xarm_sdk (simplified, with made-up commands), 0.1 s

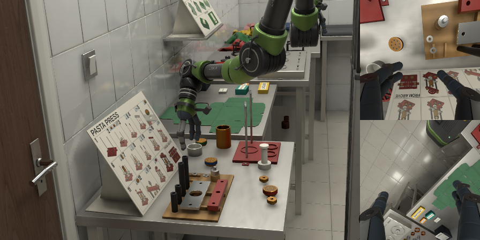R 71 -678 1147, 0 0 -100, 70 71 0, 126, tips 0 -75 146, 12 74 147, -12 74 147. L 464 -8 899, 0 0 -100, 19 98 0, 70, tips 0 44 146, 12 -43 146, -12 -43 146. Base. Camera 38 1556 1522, 26 -91 -32, -96 -26 -7
right.set_servo_cartesian([71.2, -678.3, 1147.1, -179.9, -0.1, 135.3])
right.set_gripper_position(850)
right.move_thumb(0.0, -74.9, 145.6)
right.move_index(11.5, 73.7, 146.7)
right.move_middle(-11.5, 73.7, 146.7)
left.set_servo_cartesian([464.2, -8.0, 898.6, 180.0, -0.2, 168.9])
left.set_gripper_position(470)
left.move_thumb(0.0, 44.0, 145.9)
left.move_index(11.5, -42.7, 146.2)
left.move_middle(-11.5, -42.7, 146.2)
base.move(0.0, 0.0, 0.0)

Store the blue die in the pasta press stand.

right.set_servo_cartesian([66.1, -679.5, 1146.8, -180.0, 0.0, 135.2])
right.move_middle(-11.5, 73.6, 146.8)
left.set_servo_cartesian([460.1, -9.0, 900.6, 179.9, 0.0, 168.9])
left.move_thumb(0.0, 44.3, 145.9)
left.move_index(11.5, -43.0, 145.9)
left.move_middle(-11.5, -43.0, 145.9)
